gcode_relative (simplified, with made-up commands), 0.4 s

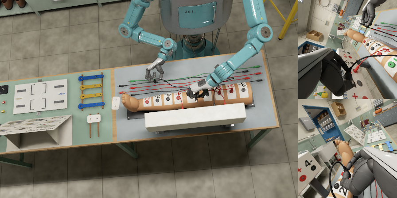R 435 -269 198, 92 -1 -39, -1 -100 0, 1, tips 17 35 106, 19 57 107, 6 45 65. L 577 -64 274, 39 -17 -91, 0 98 -18, 1, tips 18 -35 106, 18 -57 108, 6 -44 65. Base. Camera 1070 -141 1808, -32 -10 -94, 8 99 -13

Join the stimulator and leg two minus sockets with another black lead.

T1 G91 G1 X61.7 Y1.1 Z4.9 A-0.5 B0.9 C-0.1 S0.0
T1 M100 (thumb) 0.4 0.9 0.2
T1 M100 (index) 0.0 -1.0 -0.7
T2 G91 G1 X3.8 Y-5.8 Z-42.9 A0.0 B-0.1 C-0.6 S0.0
